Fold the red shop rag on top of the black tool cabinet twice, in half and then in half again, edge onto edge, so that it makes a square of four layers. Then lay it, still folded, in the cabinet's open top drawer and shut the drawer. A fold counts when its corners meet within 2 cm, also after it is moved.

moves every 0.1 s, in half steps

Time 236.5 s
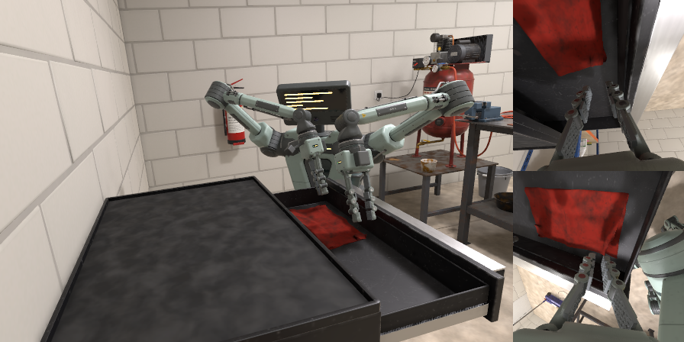C516 R551590506518593468481535592014e469514569 L566588448507590458595507529030e644525495

R501516504517496512500 L495520520505502498500
R501518504523496514500 L493524525505502498500
R501518504524496515500 L493524527505500498500
R500518506524496515500 L491524526505500498500
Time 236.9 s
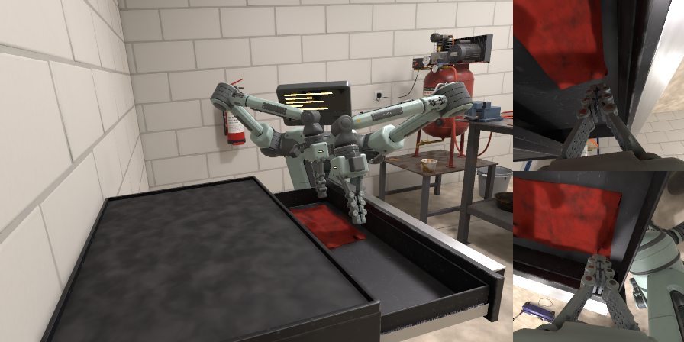C516 R551594507508599485475517595000e474516562 L564593453508592461596503529000e642525494

R500518506523496514500 L491526525504502499500
R499514502517498512500 L495524521504502499500
R501508498511500506500 L497520516505500498500
R501506498506500502500 L496516511504500499500
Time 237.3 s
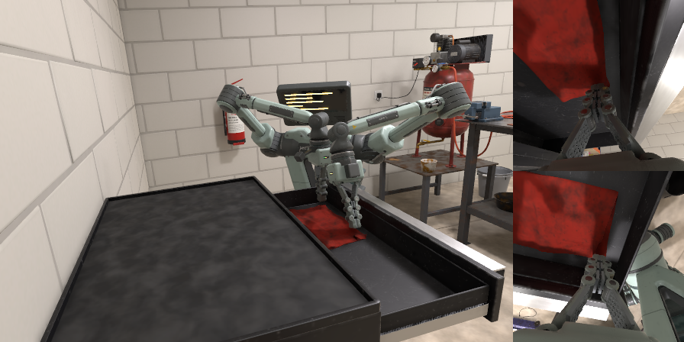C516 R551597508501600497473503596000e481518556 L563598457509593464596501528000e640526493

R499506496504500501500 L497516509504502499500
R501504496 L499516508
R501504496502500501500 L497516508503500499500
R502504494504500501500 L497512508
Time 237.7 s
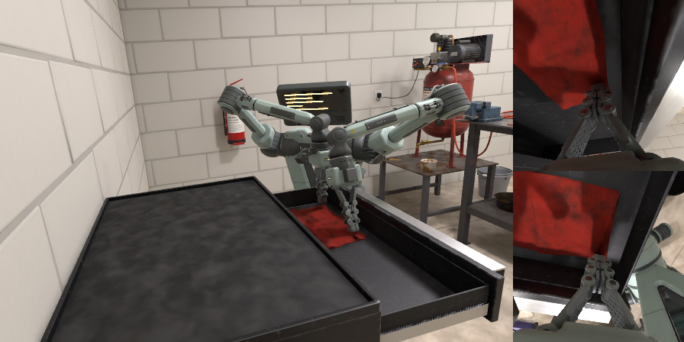C516 R551598507500600499473501596000e482519554 L562601459509594466596500527000e639526492

R503504492 L498510506502500501500
R503506492 L499506502502502501500
R501506490
R501506490 L500502500
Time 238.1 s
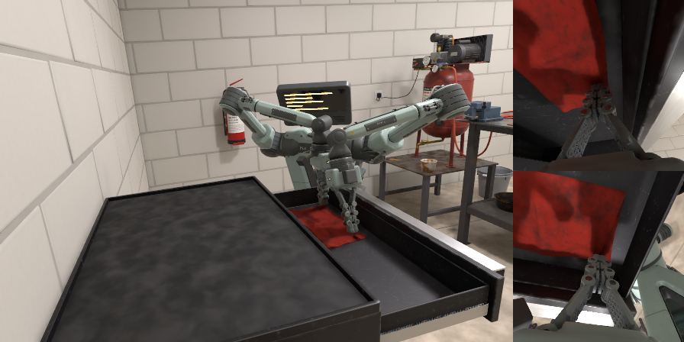C516 R552599505500600500473500596000e483520552 L562602460509594467596500527000e639526492

R503504491
R503504491
R501506490
hold
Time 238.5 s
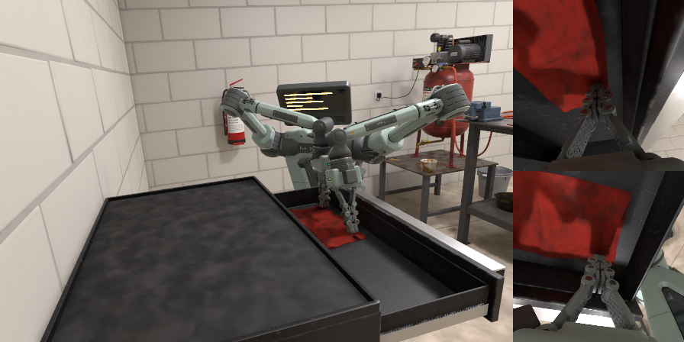C516 R552600503500600500473500596000e484521551 L562602460509594467596500527000e639526492

hold
hold
R501504496 L500504500
R501508496
R501512498 L500506500
